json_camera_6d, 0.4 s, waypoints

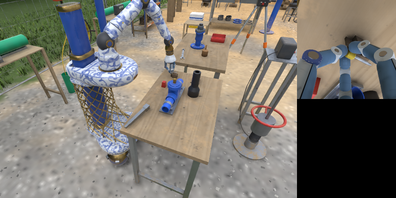R 185 -229 1343, 14 79 60, 93 11 -36, 6, tips 0 -7 146, 13 5 147, -12 4 147. Base. Camera 1433, -2 -77 -64
{"arm": {"position": [0.185, -0.229, 1.343], "rotation": [0.344, -0.605, 0.718, 0.928, 0.106, -0.356], "gripper": 0.006, "thumb": [0.000, -0.007, 0.146], "index": [0.013, 0.005, 0.147], "middle": [-0.012, 0.004, 0.147]}, "base": [0.000, 0.000, 0.000]}

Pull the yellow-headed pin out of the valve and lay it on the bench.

{"arm": {"position": [0.187, -0.221, 1.349], "rotation": [0.353, -0.613, 0.707, 0.933, 0.175, -0.314], "gripper": 0.000, "thumb": [0.000, -0.006, 0.145], "index": [0.005, 0.003, 0.143], "middle": [-0.004, 0.003, 0.143]}, "base": [0.000, 0.000, 0.000]}
